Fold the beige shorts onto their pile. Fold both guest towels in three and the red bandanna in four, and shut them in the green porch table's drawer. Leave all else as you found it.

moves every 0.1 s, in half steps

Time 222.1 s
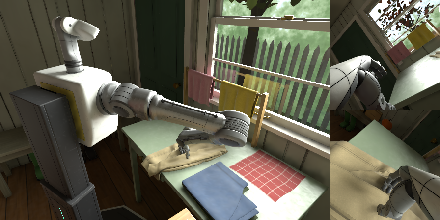C527 R523692481509599489469514594039t514524634i525579635m507579635r489579631e550592393 L403667517552571548448571452078t511496634i525402635m507401635r489401632e305635543

Rt500500501i500499500m500499500r500499500
Rt500500501i500497500m500497500r500497500
Rt500505499i500497500
Rt500501500i500500501m500499500r500499500
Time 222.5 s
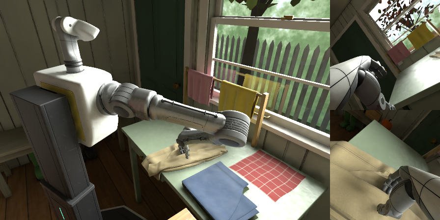C527 R523692481509599489469514594032t515528634i525575635m507576635r489576631e550592393 L403667517552571548448571452078t511496634i525402635m507401635r489401632e305635543

Rt500501500i500498500m500497500r500498500
Rt500501500i500499500m500499500r500495500
Rt501511497i499493498m500497499r500495500
Rt500500501i500498500m500498500r500499500
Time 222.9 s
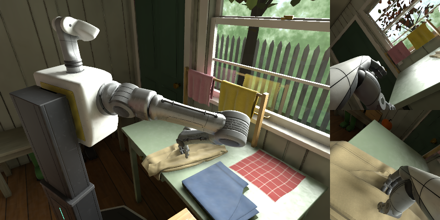C527 R523692481509599489469514594025t516532633i524573635m507574635r489572631e550592393 L403667517552571548448571452078t511496634i525402635m507401635r489401632e305635543

Rt500503500i500498500r500498500
Rt499494501i501502501m500500501r500501500
Rt500501500i500499500r500499500
Rt500509498i500495499m500497499r500497500
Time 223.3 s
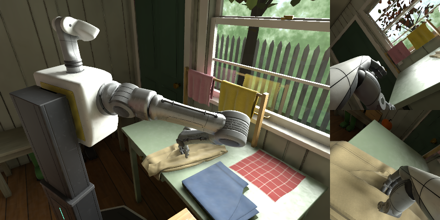C527 R523692481509599489469514594024t516532634i525571635m507573635r489571631e550592393 L403667517552571548448571452078t511496634i525402635m507401635r489401632e305635543

Rt500501500i500498500m500497500r500499500
Rt500504499i500498499m500498499r500497500
Rt499496502i500502501m500500501
Rt500499501i500498501m500497500
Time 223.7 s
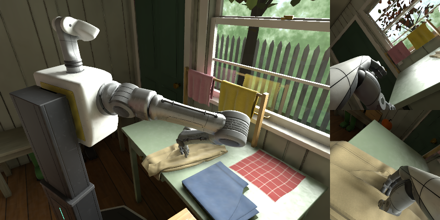C527 R523692481509599489469514594020t516534634i525570635m507570635r489568631e550592393 L403667517552571548448571452078t511496634i525402635m507401635r489401632e305635543

Rt500506499i500497500r500497500
Rt500501500i500499500m500499500r500499500
Rt500500501i500498500m500497500r500499500
Rt500501500m500499500r500497500
Rt501512496i499493498m500496499r500496500
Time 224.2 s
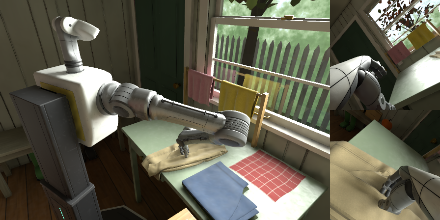C527 R523692481509599489469514594014t516536634i525566635m507566635r489565631e550592393 L403667517552571548448571452078t511496634i525402635m507401635r489401632e305635543

Rt500501500i500498500m500498500r500499500
Rt500506498i500496499m500498499r500498500
Rt501517493i499490496m499495498r500498500
Rt504532484i497482492m499491496r500497500
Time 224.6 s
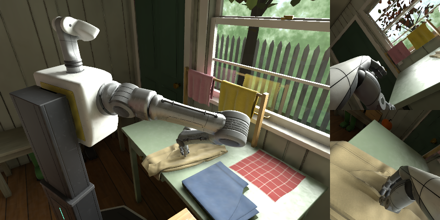C527 R523692481509599489469514594000t518546631i524560634m506563634r489562631e550592393 L403667517552571548448571452078t511496634i525402635m507401635r489401632e305635543

Rt503530483i497483492m500491496
Rt503529484
Rt503529484i498480491m500493497r500499500
Rt503529484m499492497r500498500
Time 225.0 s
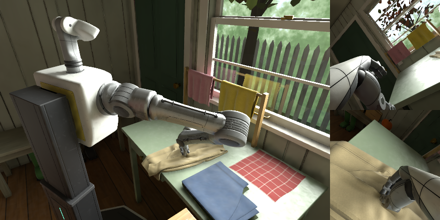C527 R523692481509599489469514594000t519549631i523562634m507560633r489560631e550592393 L403667517552571548448571452078t511496634i525402635m507401635r489401632e305635543

Rt503529484i498478491
Rt503526485i497477490m500492497r500498500
Rt503526485r500498500
Rt502523486i496478490m500496499r500498500
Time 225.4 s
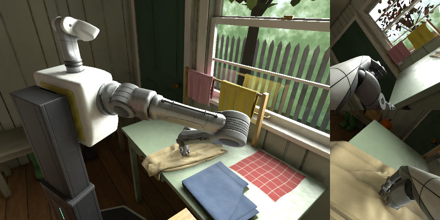C527 R523692481509599489469514594000t520557628i526560635m506553631r489558631e550592393 L403667517552571548448571452078t511496634i525402635m507401635r489401632e305635543

Rt502522487m500497499r500498500
Rt497486507i498500501m500507505
Rt498489506i497496500m500504504r500495500
Rt498492505i497493499m500501503
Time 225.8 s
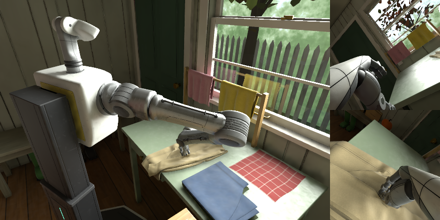C527 R523692481509599489469514594000t519554631i527562636m506555633r489556632e550592393 L403667517552571548448571452078t511496634i525402635m507401635r489401632e305635543

Rt499497503i498492499m500497501
Rt500501501i499493499m500496501
Rt500502500i499492498m500498500
Rt502518493i497486495m500495497
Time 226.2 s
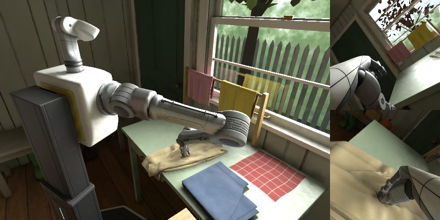C527 R523692481509599489469514594000t518548635i526558637m506553636r489552632e550592393 L403667517552571548448571452078t511496634i525402635m507401635r489401632e305635543

R498498499t504533483i494478490m500491494
R501492496503500500500t506541476i492474487m499488493
R502482491506500502500t505539477
R503476487507500504500t505538477
